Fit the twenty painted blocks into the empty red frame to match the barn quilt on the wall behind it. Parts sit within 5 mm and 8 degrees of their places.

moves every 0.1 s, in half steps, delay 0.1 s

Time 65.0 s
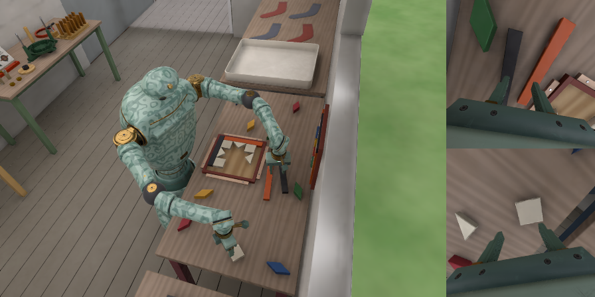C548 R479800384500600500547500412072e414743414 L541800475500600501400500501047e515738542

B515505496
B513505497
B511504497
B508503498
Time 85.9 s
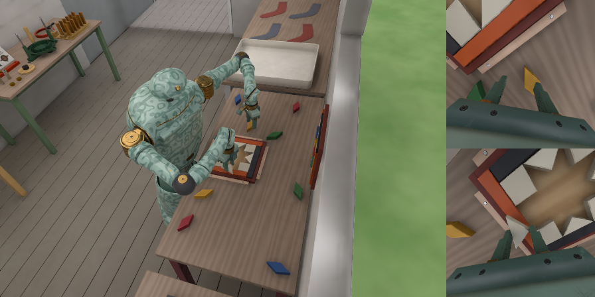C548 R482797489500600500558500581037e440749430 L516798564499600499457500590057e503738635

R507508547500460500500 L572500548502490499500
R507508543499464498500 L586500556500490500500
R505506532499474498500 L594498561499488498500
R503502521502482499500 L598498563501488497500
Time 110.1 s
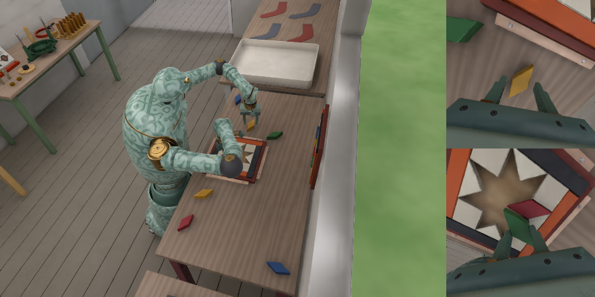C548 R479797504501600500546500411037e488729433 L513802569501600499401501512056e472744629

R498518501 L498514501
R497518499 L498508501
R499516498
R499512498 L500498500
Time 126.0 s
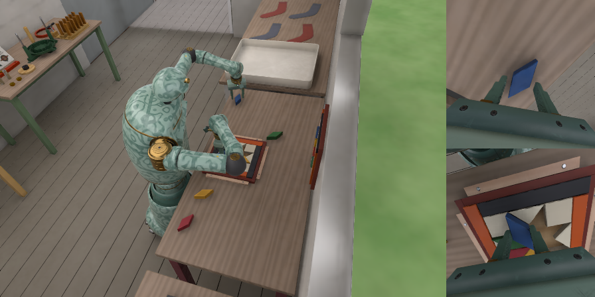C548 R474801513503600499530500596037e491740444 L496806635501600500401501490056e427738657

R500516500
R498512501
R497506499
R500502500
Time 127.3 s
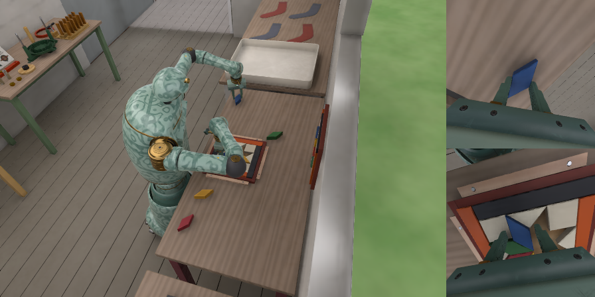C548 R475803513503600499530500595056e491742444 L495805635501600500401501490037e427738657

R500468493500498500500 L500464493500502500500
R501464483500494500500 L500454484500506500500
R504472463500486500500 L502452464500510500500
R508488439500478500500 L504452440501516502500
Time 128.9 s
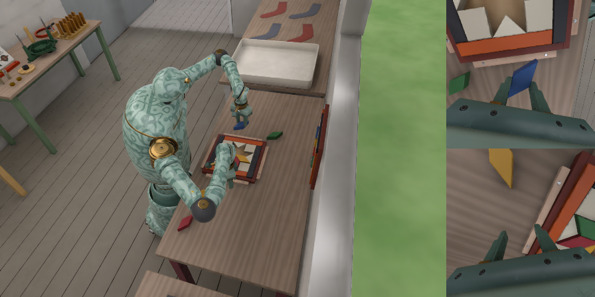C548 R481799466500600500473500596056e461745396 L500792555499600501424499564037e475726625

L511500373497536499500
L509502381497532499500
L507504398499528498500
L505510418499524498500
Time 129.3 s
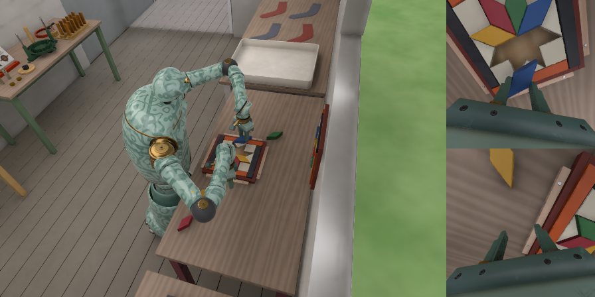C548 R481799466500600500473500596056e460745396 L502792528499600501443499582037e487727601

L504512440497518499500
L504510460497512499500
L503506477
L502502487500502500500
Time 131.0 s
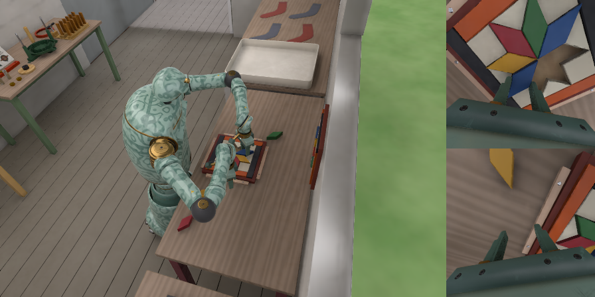C548 R481799466500600500473500596056e460745396 L502802514500600499454501589037e490737586

L500508500
hold
hold
L498500501500500500519
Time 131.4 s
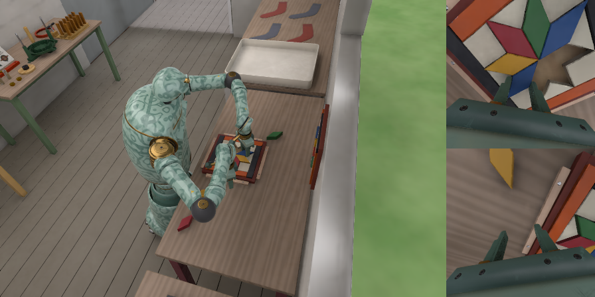C548 R481799466500600500473500596056e460745396 L502804514500600499454501589037e490738586

hold
hold
hold
L499496498
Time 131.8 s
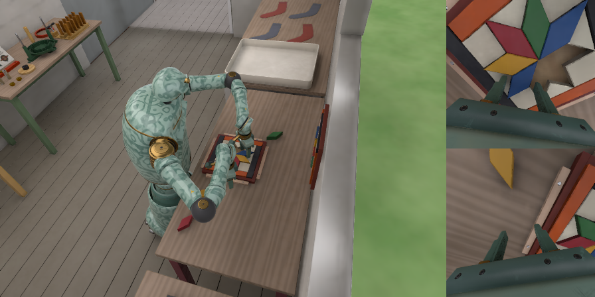C548 R481799466500600500473500596056e460745396 L502804515500600499454501589056e490738586

L499484498
L499472503
L503466510500498500500
L511466519500494500500
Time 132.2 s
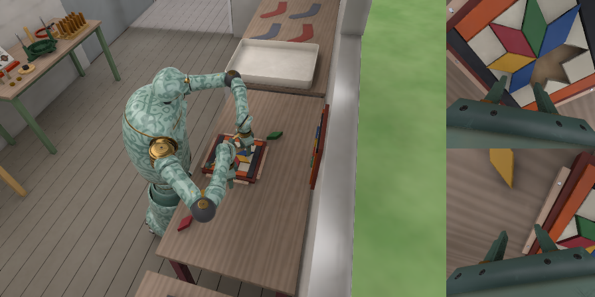C548 R481799466500600500473500596056e460745396 L503799515500600499454501589056e490734587

R500500500 L522478538500490500500
L534492557500486500500
L544498574500482500500
L552500588500478500500
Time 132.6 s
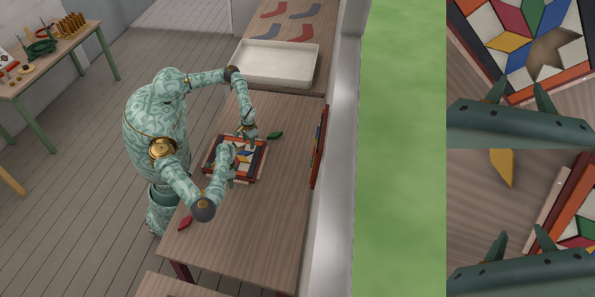C548 R481800466500600500473500596056e460745396 L509796524500600499446501584056e489732593

L555500597502476499500
L557500601502476499500
L559498600500476500500
L559498600501476502500
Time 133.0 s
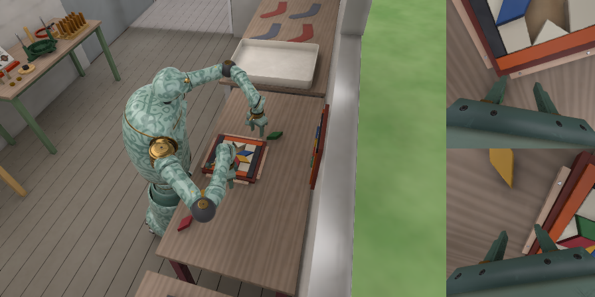C548 R481800466500600500473500596056e460745396 L521796546500600499432501573056e486733607

L560500602503476501500
L559500600502476499500
L555500593502478499500
L548504585502480499500
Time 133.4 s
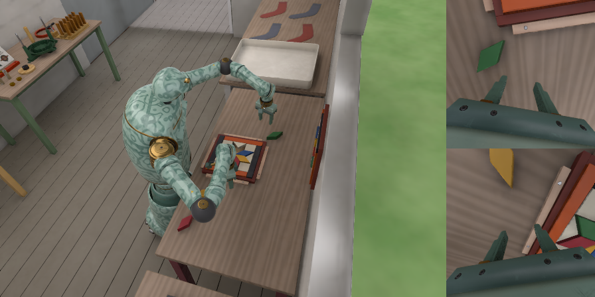C548 R481800466500600500473500596056e460745396 L537796570499600499419500558056e481735617

L541508569502482499500
L532512553502486499500e498504504
L521512536501492497500e499502503
L514508524501494497500
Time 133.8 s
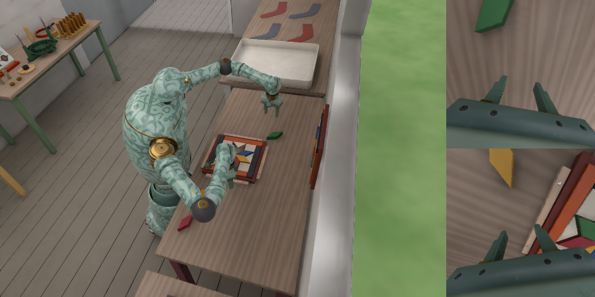C548 R481800466500600500473500596056e461745396 L543799582499600500413500550056e481737618

L507502512
L503500505500498500500
L501500502
hold
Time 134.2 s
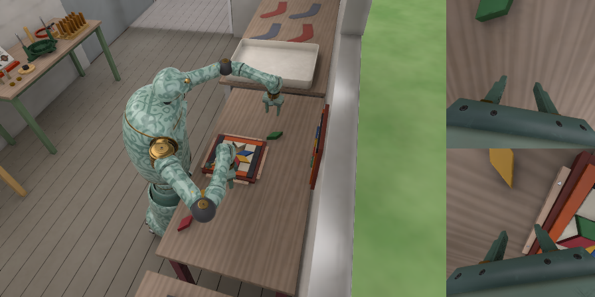C548 R481800466500600500473500596056e461745396 L545800585500600500412500548056e481737618

hold
hold
B498501495
B494506483
R497498499 B489512466
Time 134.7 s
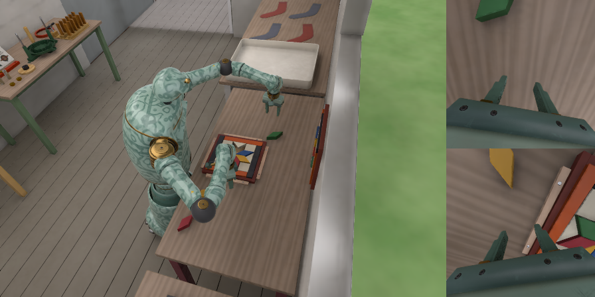C548 R480800465500600500474500597056e457745395 L546800583500600500413500549056e482737617

B484518451
B481521441
B480523438
B481522440
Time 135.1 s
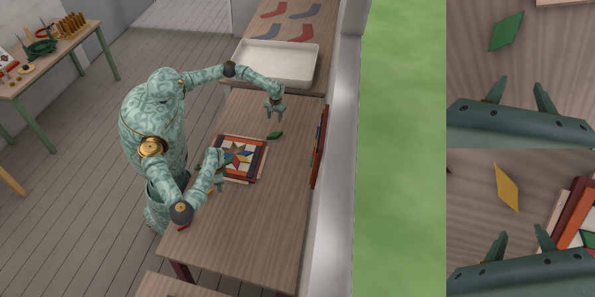C548 R464799459500600500489500599056e427745394 L546800566500600500421500562056e489737608

B483519448
B487513462
B493507479
hold
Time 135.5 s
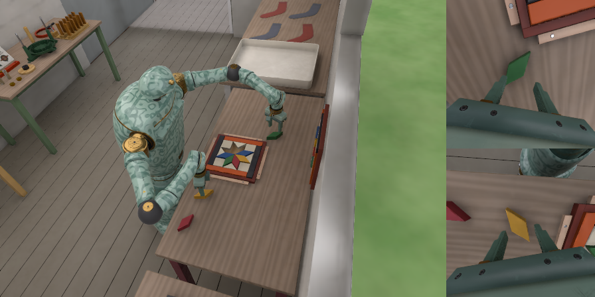C548 R449799457500600500503500600056e408745396 L545799551500600500430500571056e493737602

hold
hold
hold
R502518499
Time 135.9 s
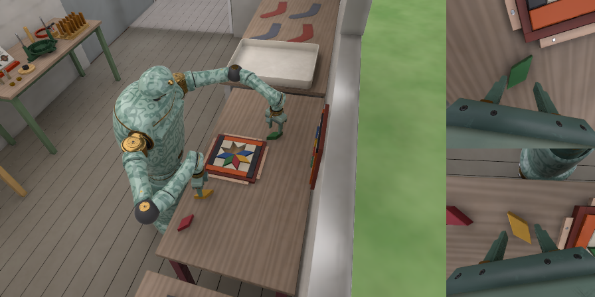C548 R448800456500600500504500600056e407745397 L545800550500600500431500572056e494737601

R503534498500502500500
R502530499
R500518500
R500508500499500498500
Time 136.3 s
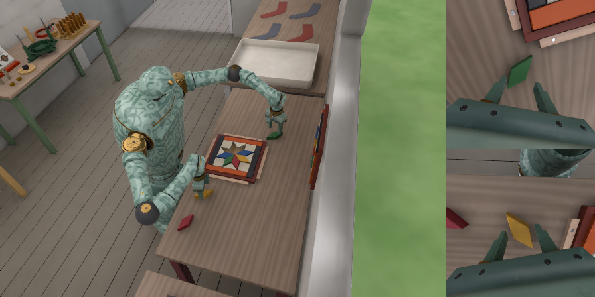C548 R448805456500600500505500600056e406748397 L545800550500600500431500572056e494737601

hold
hold
R497500499500500500475
hold
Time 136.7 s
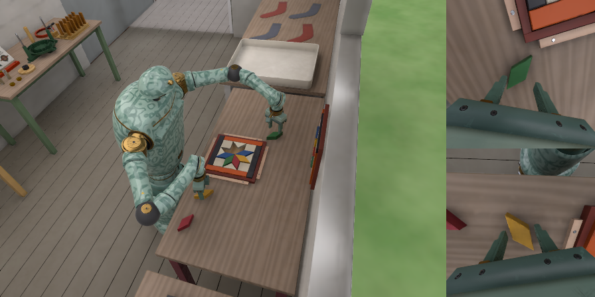C548 R449806456500600500505500600056e406749397 L545800550500600500431500572056e494737601

R498498501
hold
R500496500
R500486500
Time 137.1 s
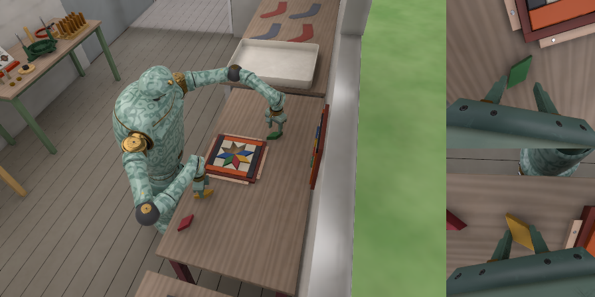C548 R448806456500600500505500600037e406749397 L545800550500600500431500572056e494737601

R499472503
R503458510500504500500
R509452523500510500500
R518452543500520500500
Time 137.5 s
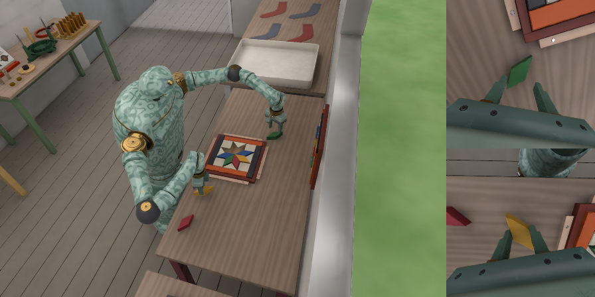C548 R449799458501600500507500600037e408746397 L545800550500600500431500572056e494737601

R528458563500528500500
R537474583500536500500
R543488600500544500500
R546496610502548499500
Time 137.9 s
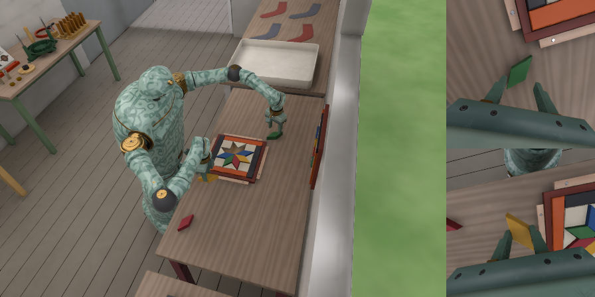C548 R456792473500600499530501595037e424739405 L545800550500600500431500572056e494737601

R548500613502550499500
R549500615502552499500
R549500615501552497500
R548500609501548497500
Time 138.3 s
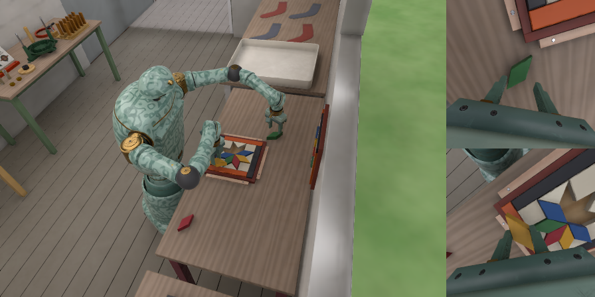C548 R467792498499600499564501577037e445733425 L545800550500600500431500572056e494737601

R541502597502542499500
R534506580503536498500
R528512563502528499500
R519512544502520499500
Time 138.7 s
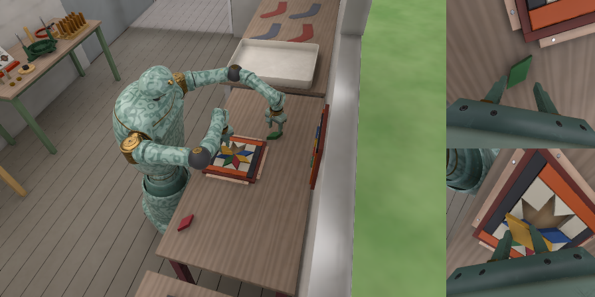C548 R475793517500600499584501555037e456730446 L545800550500600500431500572056e494737601

R512510528502512499500
R506506515502508499500
R504502507
hold
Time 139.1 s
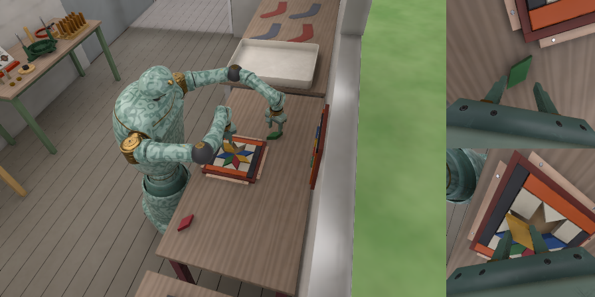C548 R478795523500600500588500547037e458731454 L545800550500600500431500572056e494737601

hold
hold
R498506501 L500504496
R499514503 L502512492
R499518503 L502520492499502498500
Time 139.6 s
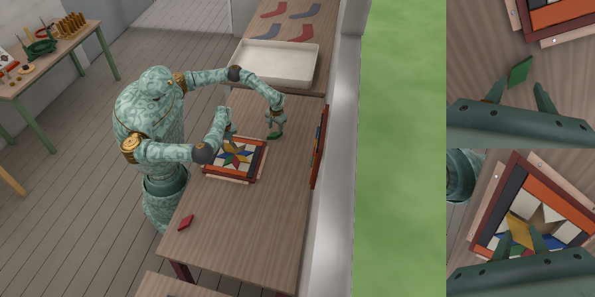C548 R478796523500600500588500547037e458731454 L545801550500600500431500572056e494738601

R499518503502500499500 L500522493
R498518501 L500518496
R499516498 L499514498
R500516500
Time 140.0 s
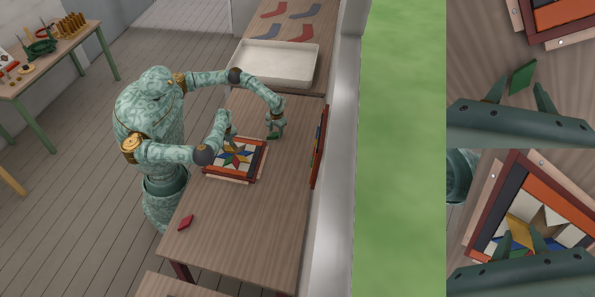C548 R478800523500600501588500547037e458735454 L545805548501600499431501573056e494740600

R498516501
R498512501
R500508500
L500500500
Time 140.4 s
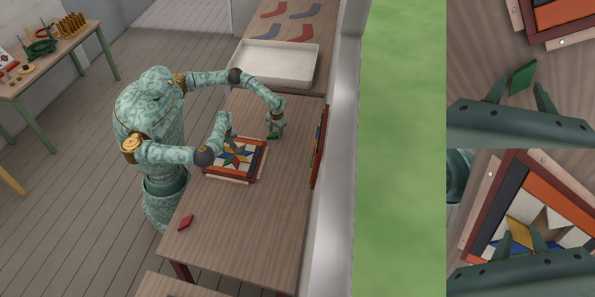C548 R479803524500600501588499547037e458737454 L545806548501600499431501573056e494741600

R497500499
hold
hold
R498498501500500500519 L498498501500500500475
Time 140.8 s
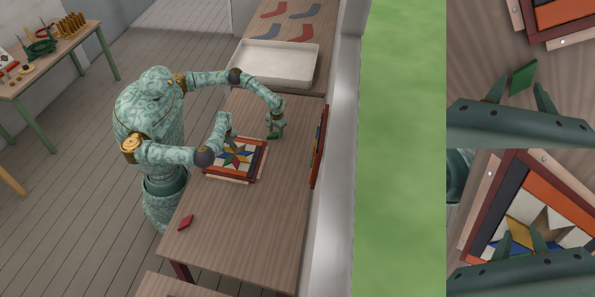C548 R478804523500600501588499547037e458737454 L546806548501600499431501573056e494741599

hold
hold
hold
R499498498 L499496498
R494486490500502500500 L499484498
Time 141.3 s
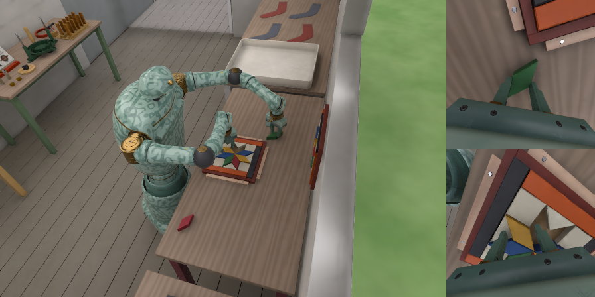C548 R478803524500600501588499547056e458737454 L546806548501600499431501573037e494741599

R488474477500504500500 L497470499
R481476456499510498500 L489458497500498500500
R470486438500514500500 L478452490500494500500
R460494417498518501500 L461450481500488500500
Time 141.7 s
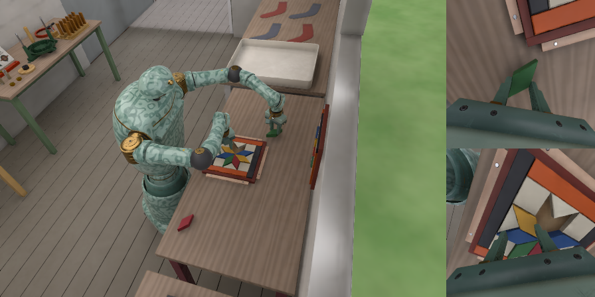C548 R475799516501600501591499542056e457734448 L544799548501600499430501572037e494738600

R454498399498522501500 L443456471501482502500
R448498389500524500500e442496395 L425474463501478502500
R445498384501526502500 L409490456501474502500
R445500384499526503500 L401496451501470502500e498472497
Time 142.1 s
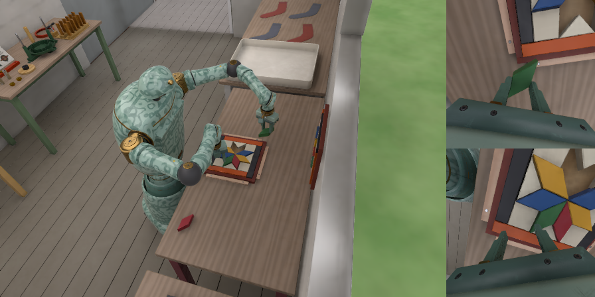C548 R465799494501600501596499526056e447731428 L531792541501600500421501561037e493731603

R446500385498526501500 L398498449499468503500e499468487
R445500384498526501500 L401502451499470503500
R445500384499526503500 L412502457501474502500
R448500384499526503500 L427508464500478500500
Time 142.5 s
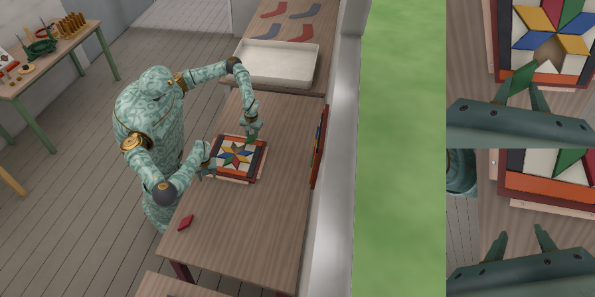C548 R454799469501600501600499507056e426731406 L509792531501600500409501542037e493725601

R448500384498526501500 L442512472500482500500
R447498383498526501500 L458510481499488503500
R448500384497526502500 L474508488499492503500
R451500394497524502500 L485506495
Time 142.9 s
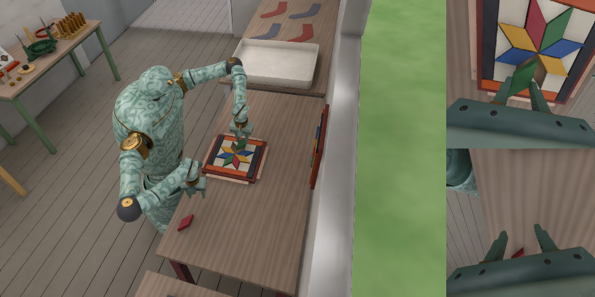C548 R442799443501600501599499487056e394734393 L498794525500600500405500530037e493723596

R456500403498522501500 L492502498
R464500419498518501500
R468500435498514501500
R480500454498510501500
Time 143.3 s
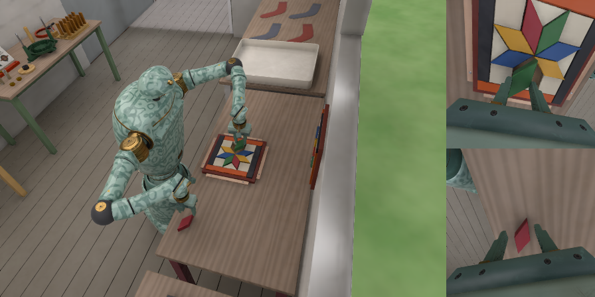C548 R432799422500600500596500471056e366739394 L497794525500600500404500530037e493723595

R487500470498506501500
R493500483
R496500493
R498498497500502500500
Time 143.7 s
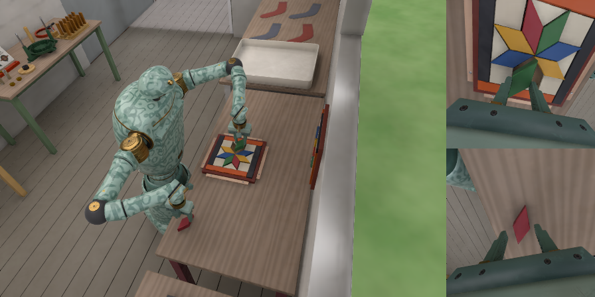C548 R431799418500600500595500469056e362739395 L497794525500600500404500530037e493723595

hold
hold
hold
R501518502 L499508498499500498500
R503534501499500498500 L501516497
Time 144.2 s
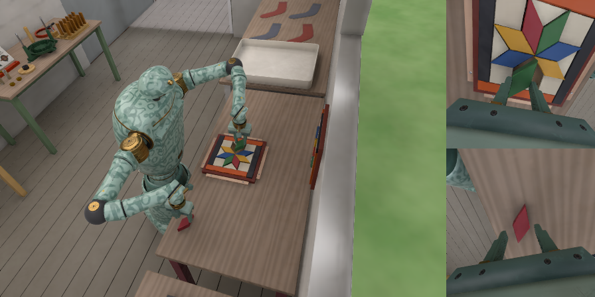C548 R430799418500600500595500468056e362739395 L497794525500600500404500530037e493723595

R502530499 L501518497
R500518500 L500516500
L498518501
R500502500 L498518501
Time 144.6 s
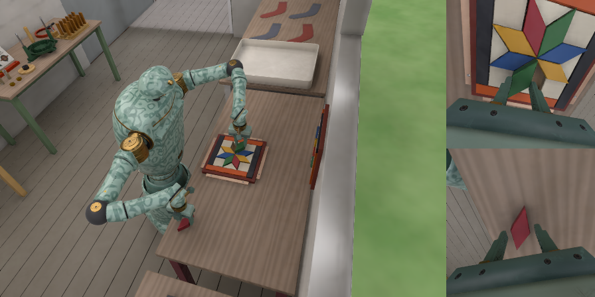C548 R431805418501600500595499468056e363739395 L497798524500600500404500530037e494725594

L500518500
L498516501
L498512501
L500508500
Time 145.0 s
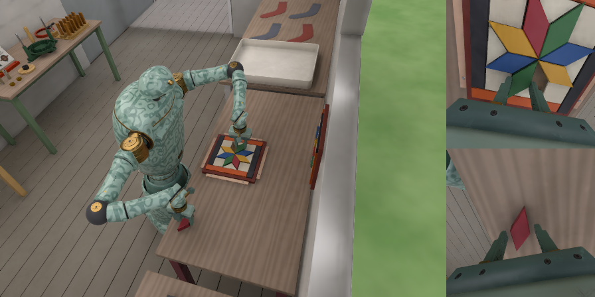C548 R431806418501600500595499468056e363739394 L497803524500600500404500530037e494728594

hold
hold
hold
R498498501500500500475 L498498501500498500519
hold
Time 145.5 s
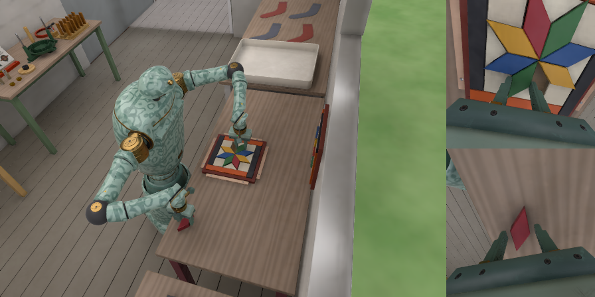C548 R431806418501600500595499468056e363739394 L497804524500600500404500530037e494729594

hold
hold
R500492500 L500492500
R500478500 L500480500
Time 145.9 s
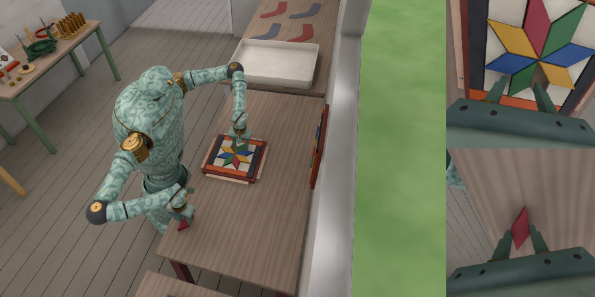C548 R431805418501600500595499468037e363739395 L497803524500600500404500529056e494729594

R501466506 L501466506
R506456515500498500500 L503454517
R516450530500494500500 L509454534
R524452548500490500500 L514466555
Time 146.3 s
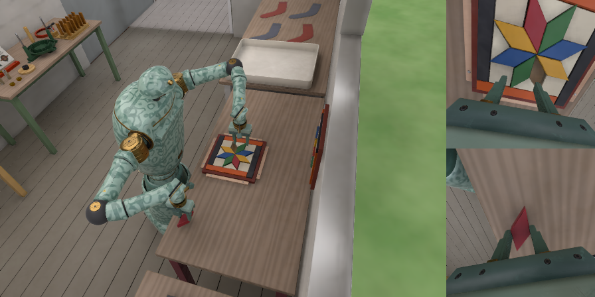C548 R432797420501600500595499469037e363739394 L498795527500600500404501529056e494725596

R534466568501486502500 L523482577
R544482586501482502500e602474491 L528492598
R549494599500478500500e621468500 L530498605
R551498602500478500500 L529500604
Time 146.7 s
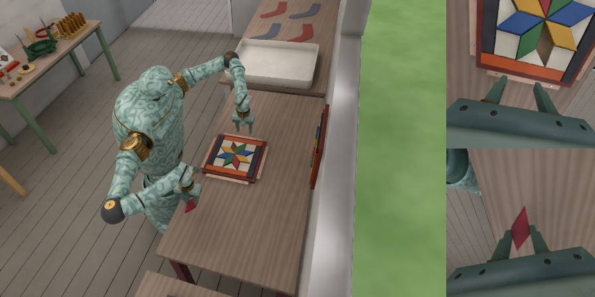C548 R441791436500600499598500481037e380735392 L503792545501600499404501529056e489723612

R553500606502478499500 L526500591
R554500607502478499500 L521500574
R553500606502476499500 L514500555
R555500605502476499500 L511500538
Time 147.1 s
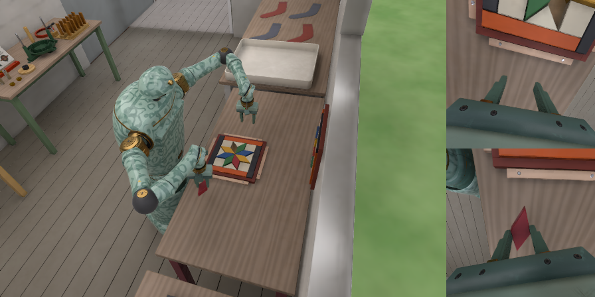C548 R453791459500600499600500498037e410729398 L509792563500600499404501529056e482727629

R556500606502478499500 L506498522
R554500607502478499500 L502498511
R554500607502478499500 L500498504
R556500606501476497500
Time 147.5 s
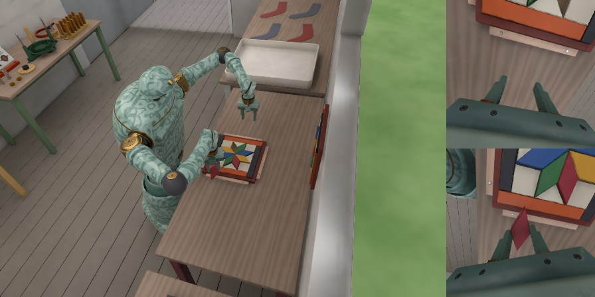C548 R466791486499600499598501517037e440727419 L510792568501600500404501529056e479728633

R557500608501476497500
R557500608503478498500
R554500603503478498500
R551500593502480499500
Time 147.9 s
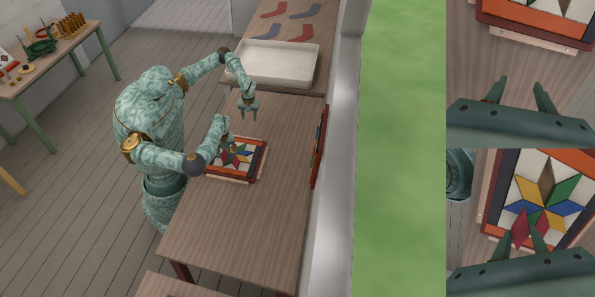C548 R477791506499600499595501532037e451728436 L510792568501600500404501529056e479728633

R542504579501482497500
R534510566501486497500
R526512547501490497500
R520510530502492499500
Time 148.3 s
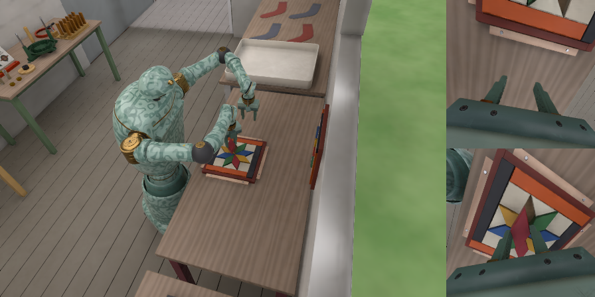C548 R485793523499600499590501544037e458731454 L510792568501600500404501529056e479728633

R513508518
R505504509
R502500503
hold
